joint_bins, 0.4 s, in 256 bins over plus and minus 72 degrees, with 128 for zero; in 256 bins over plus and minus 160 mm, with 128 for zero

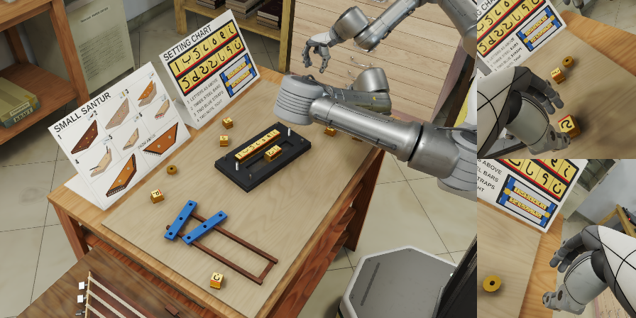R joints 82 73 -87 129 51 -77 99, 623 -258 963, 0 0 -100, 96 -29 0, 40, tips 14 23 134, 26 79 135, 7 79 135, -11 43 71. L joints 94 24 -98 128 46 -87 125, 482 -97 884, 0 0 -100, -99 11 0, 39, tips 14 -23 134, 26 -79 136, 7 -78 136, -11 -44 71. Torso joints 659. Base. Camera 163 1063 1843, 36 -62 -70, -86 -50 0

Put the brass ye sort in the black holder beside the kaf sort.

128 128 128 128 128 128 128 100 128 128 128 128 128 128 128 128 128 128 128 128 124 126 125 125 124 128 129 68 129 125 128 128 132 128 128 131 127 128 128 129 128 128 128 128
